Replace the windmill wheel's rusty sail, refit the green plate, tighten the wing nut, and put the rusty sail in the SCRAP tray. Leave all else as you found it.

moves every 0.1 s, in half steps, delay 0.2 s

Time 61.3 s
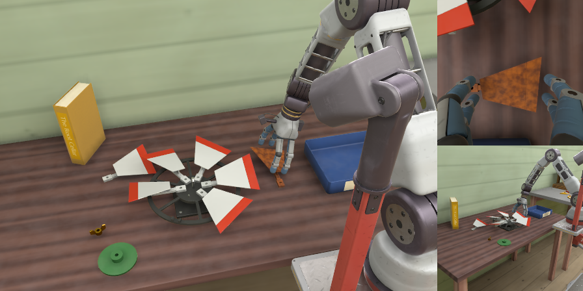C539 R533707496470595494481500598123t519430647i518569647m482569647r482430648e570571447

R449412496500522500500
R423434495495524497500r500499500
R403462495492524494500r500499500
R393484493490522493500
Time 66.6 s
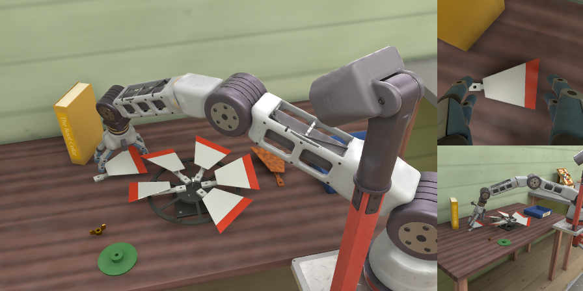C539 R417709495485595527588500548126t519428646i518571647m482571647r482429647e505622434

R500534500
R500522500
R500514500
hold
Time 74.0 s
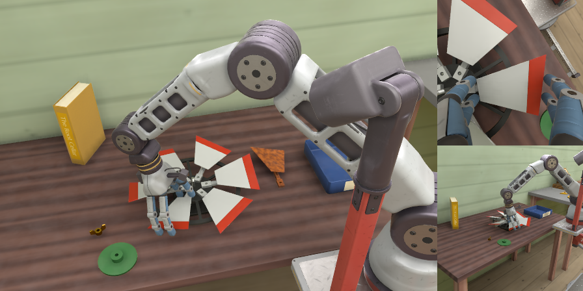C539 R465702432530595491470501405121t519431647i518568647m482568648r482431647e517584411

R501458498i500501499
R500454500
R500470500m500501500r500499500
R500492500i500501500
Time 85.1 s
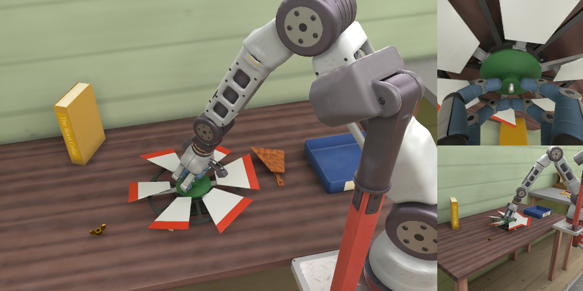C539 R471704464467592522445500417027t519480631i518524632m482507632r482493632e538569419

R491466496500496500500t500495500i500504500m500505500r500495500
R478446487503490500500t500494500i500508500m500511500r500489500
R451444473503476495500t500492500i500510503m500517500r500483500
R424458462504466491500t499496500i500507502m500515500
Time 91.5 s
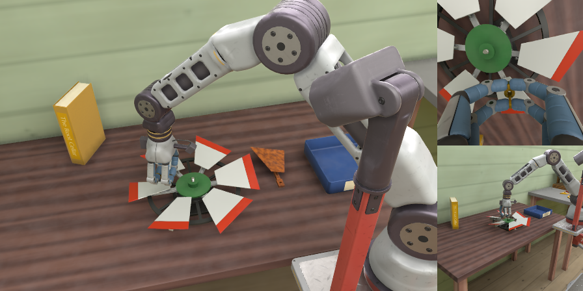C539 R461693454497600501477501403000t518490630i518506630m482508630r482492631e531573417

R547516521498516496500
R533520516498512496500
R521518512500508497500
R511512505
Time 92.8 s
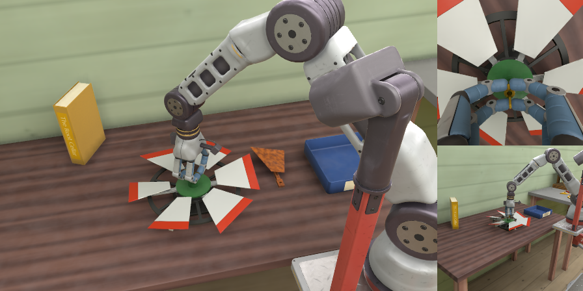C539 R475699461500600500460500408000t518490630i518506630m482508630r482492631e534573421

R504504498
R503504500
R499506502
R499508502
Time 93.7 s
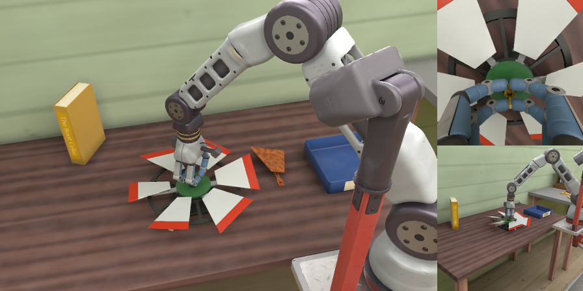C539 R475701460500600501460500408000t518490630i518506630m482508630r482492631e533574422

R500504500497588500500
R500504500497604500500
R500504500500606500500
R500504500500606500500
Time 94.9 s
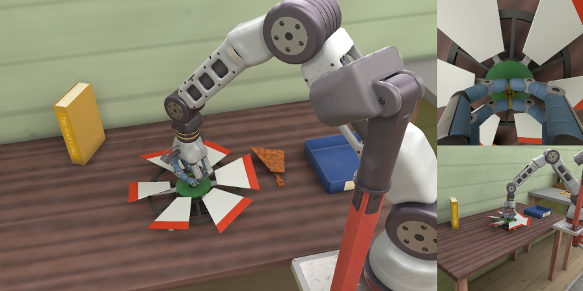C539 R474701461500600500440500580000t518490630i518506630m482508630r482492630e533574422

R501504498499606502500
R501504498499606502500
R503504500499606502500
R501504498497606500500
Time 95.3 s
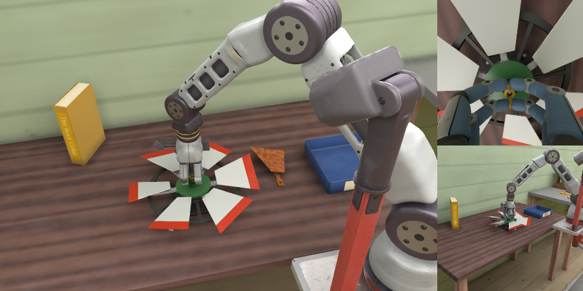C539 R474701461500600500515500599000t518490630i518506630m482508630r482492630e533574422

R501504498497606500500
R501504498500606500500
R501504498500606500500
R501504498500606500500
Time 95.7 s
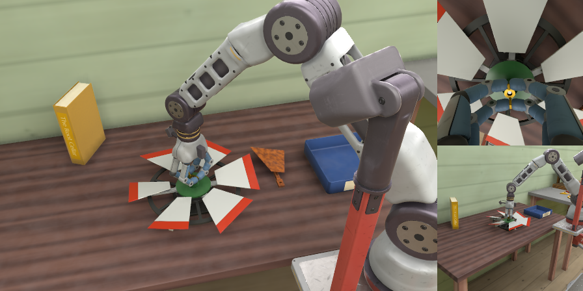C539 R475701461500600500581500559000t518490630i518506630m482508630r482492630e533574423

R501504498500598500500
R501504498500562500500
hold
hold
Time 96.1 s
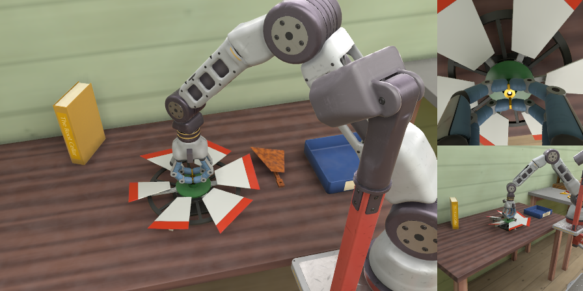C539 R475701461500600500600500499000t518490630i518506630m482508630r482492630e533574422

R498504499500502500500
hold
hold
R500502500t500503498i500494496m500494497r500507496
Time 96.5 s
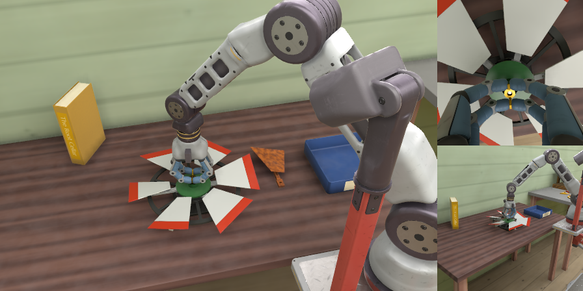C539 R475701461500600500600500496001t518490630i518507630m482509630r482492630e533574423

Rt500501500i500498499m500498499r500502499
R498500499t500499500i500501500m500501500r500499500
R498498499
R501496498t500499500i500501500r500499500
R500492500t500499500m500501500r500499500
R502478501500498503500t500497500i500503500m500503500r500497500
R502466504501496506500t500493500i500508500m500508500r500492500
R504470505502488514500t500490501i500512500m500510500r500490500
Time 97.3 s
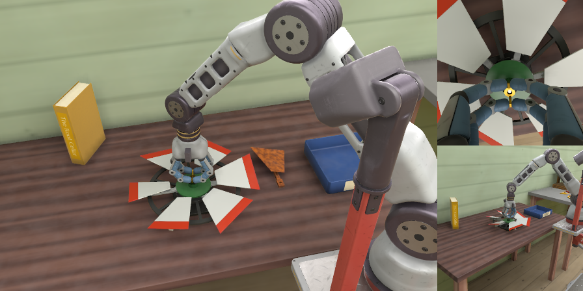C539 R475700461500600500600500496004t518488630i518508631m482510631r482491631e534573422

R505482506504480522500t500489501i500513500m500511500r500488500
R507486507509478526500t500492501i500511500m500509500r500490500
R505490506513478524500t500496500r500494500
R505488506516478523500i500503500
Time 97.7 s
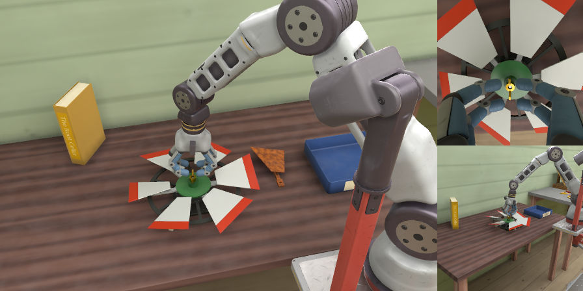C539 R475694462487599502599513507027t518477631i518520631m482521631r482479631e542567420

R506488509516480519500
R505492506512488511500
hold
hold
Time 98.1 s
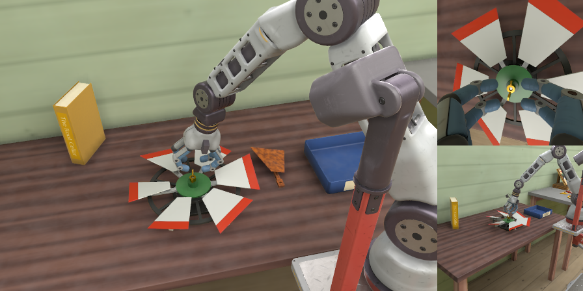C539 R476691464472595509594526524034t518475631i518525631m482525631r482475631e547563418

hold
Rt500504502i500499502m500499502r500501502
Rt500519508i500498511m500495511r500502511
Rt500537510i500494520m500490520r500506520
Rt500550503i500486520m500491521r500514520
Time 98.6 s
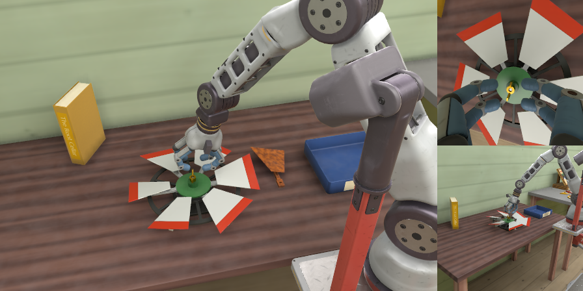C539 R476691464471595510593526525032t518477632i518525632m482525632r482475632e547563418

Rt500549490i500484513m500487512r500515513
Rt500531488i500487505m500490504
Rt500524484m500493501
Rt500512490i500486499m500496499r500505499
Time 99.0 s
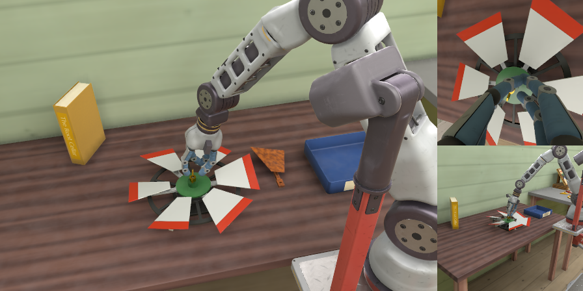C539 R476691464471595510593526525000t518522644i518530657m482516655r482485655e547563418

Rt497505495i500474491m500489490r500512490
Rt489491500i500473475m500494476r500505476
Rt484478503i500480458m500502460r500497460
Rt486478503i500486457m500503464r500495464
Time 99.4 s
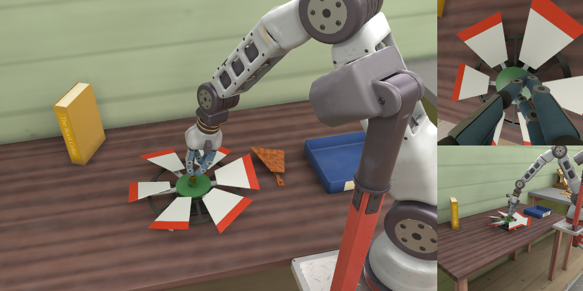C539 R476691464471595510593526525000t517521644i518528656m482507651r482495651e547563418

Rt494486501m500504475r500495477
Rt497494499r500497489
Ri500502497m500503496r500497495
Rt499499500i500500498
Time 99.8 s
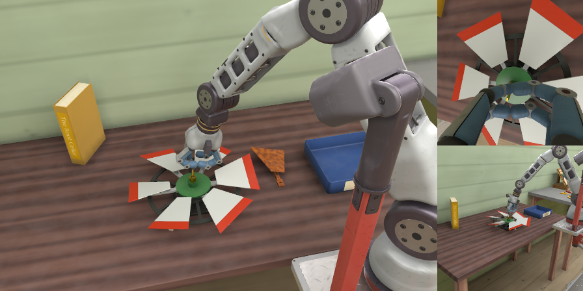C539 R476691464471595510593526525000t501500646i518512612m482509611r482491612e547563418

R490502498t500502500m500501499r500499499
R473508493t500501501
R465516490t500501500
R471520492t500500501i500499499
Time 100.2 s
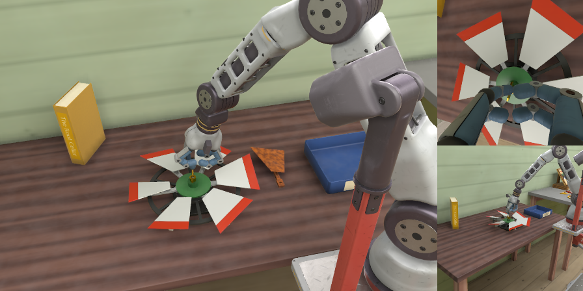C539 R474692464471595510593526525000t500500646i518512609m482511608r482489608e545564418

R482522495
R492522497
R501516506
R507508515
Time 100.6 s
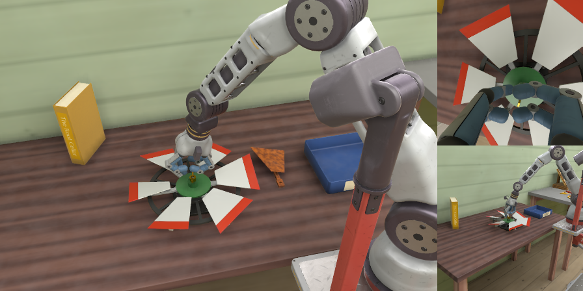C539 R469696462471595510593526525000t500500647i518511609m482511608r482489608e541567419

R512502518
R517500517
R524500514
R530500509
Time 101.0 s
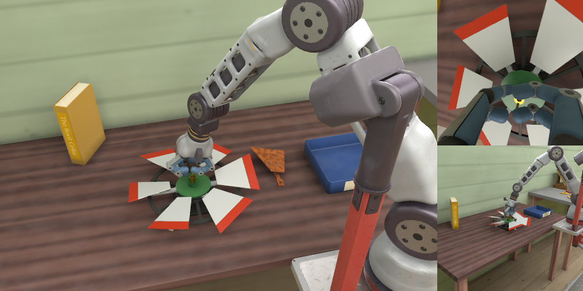C539 R471698465471595510593526525000t500500647i518511609m482511608r482489608e541568421

R535500495
R538500480t500503499
R531500466
R513502453t500504498
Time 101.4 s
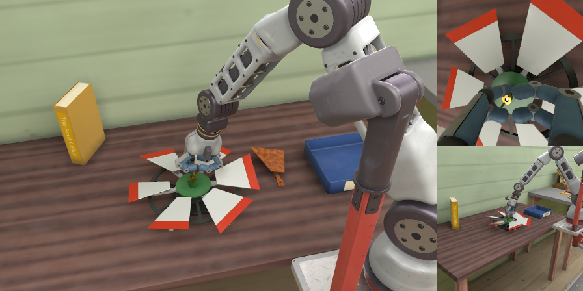C539 R478698465471595510593526525000t500497648i518511609m482511608r482489608e545565420

R491502454
R470502462t499501499
R457502482
R451500504t499497501
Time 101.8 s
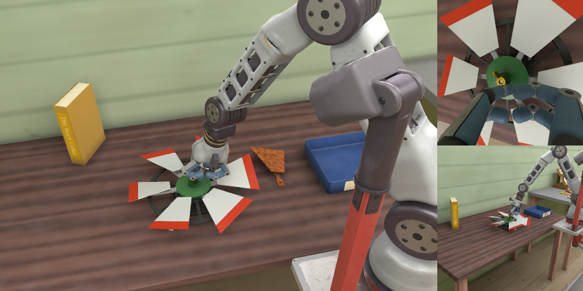C539 R479698457471595510593526525000t501503645i518511609m482511608r482489608e545564416

R460500526t499495502
R474500540
R497502547t500496502
R521500544t500497501
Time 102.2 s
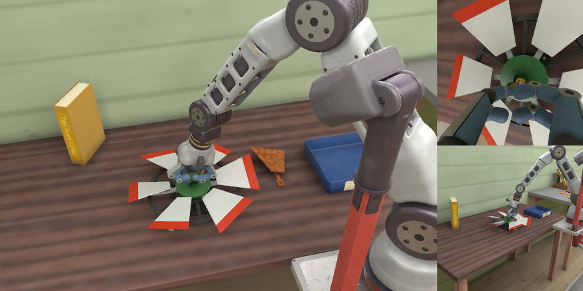C539 R470698458471595510593526525000t499501646i518511609m482511608r482489608e540567418

R536500528t501498501
R546500508t501499501
R544502487t501501500
R535502468t500504499
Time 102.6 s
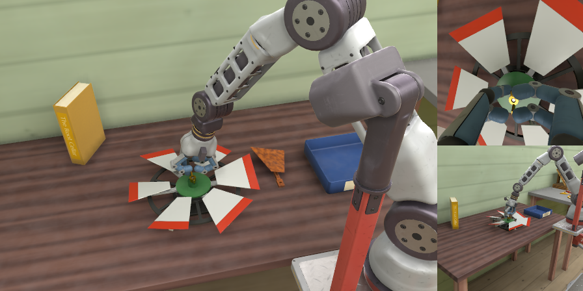C539 R475698466471595510593526525001t499495649i518511609m482511608r482489608e544567421

R517502455t500506498
R493502451t499507497
R472500460t499505497
R456500476
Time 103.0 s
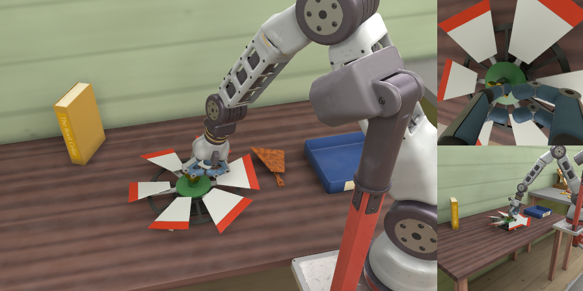C539 R480698459471595510593526525000t501499648i518511609m482511608r482489608e546564417

R451502500
R458502522t499496501
R475500539t500495502
R495500548
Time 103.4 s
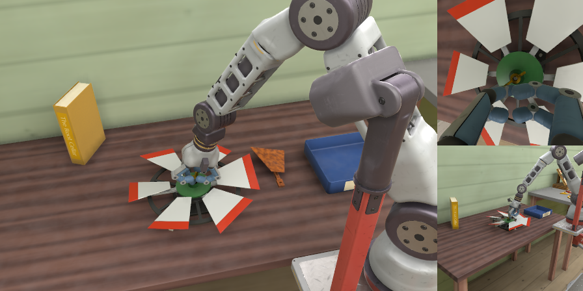C539 R472698456471595510593526525000t500505644i518511609m482511608r482489608e541567417

R518500544t500499501
R537502531t501499501
R545500509
R545502488
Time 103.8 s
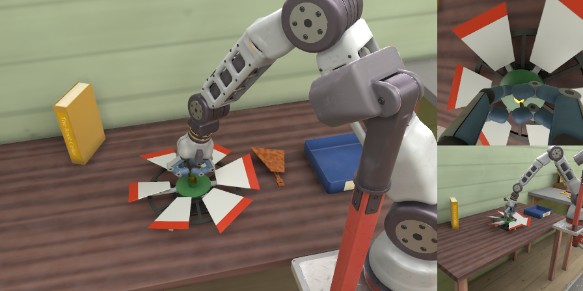C539 R472698465471595510593526525000t499498647i518511609m482511608r482489608e542568422

R535500468t500503498
R517500455t500505498
R494502452t499505498
R474502460
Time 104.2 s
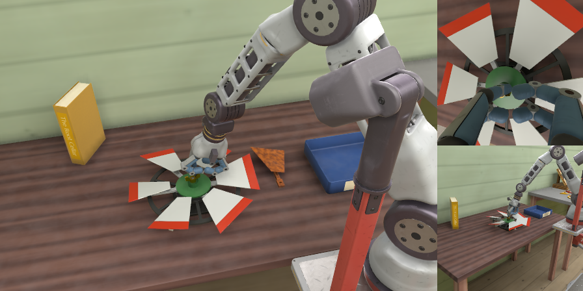C539 R480698462471595510593526525000t501498648i518511609m482511608r482489608e546564419

R457500477
R450500499t499497501
R459500520
R474502538t500495501
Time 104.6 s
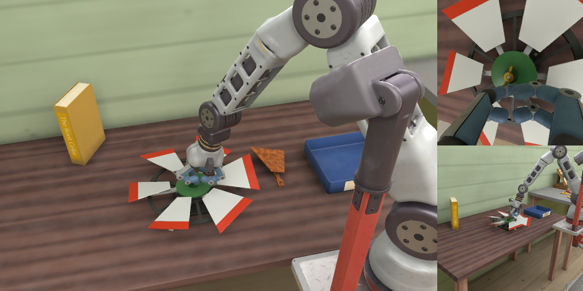C539 R474698455471595510593526525000t500504645i518511609m482511608r482489608e542566416

R494500547t500495501
R515500545
R534500531t501498501
R545500512
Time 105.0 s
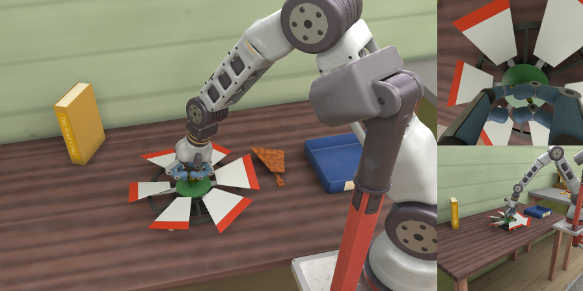C539 R470698463471595510593526525000t500498647i518511609m482511608r482489608e541568421

R546500491t501502500
R538502470
R521502456t500509496
R502504445t499512495
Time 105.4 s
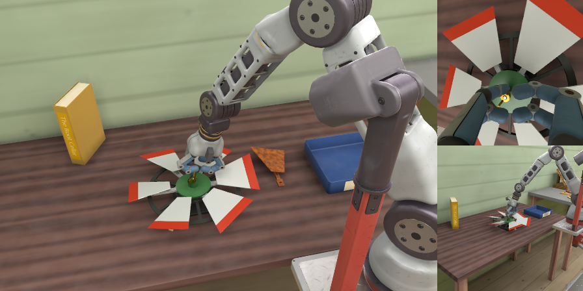C539 R479698465470595510593527525005t502491650i518511609m482511608r482489608e545565420

R483504444t494508495
R467504453495498497500t489506495
R464504468t486502495
R467504482t484497497
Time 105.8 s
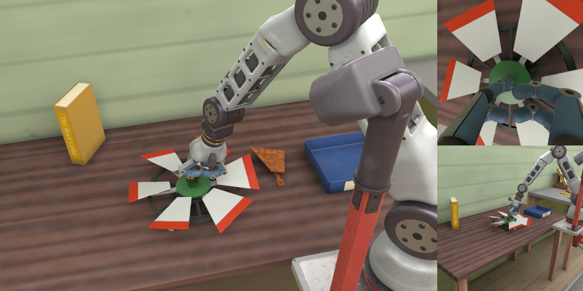C539 R477698460470594512593527524000t513506647i518511609m482511608r482489608e544565417

R476502486t484489501
R490500490t489488502
R498488496t495489503
R500468500t495491501
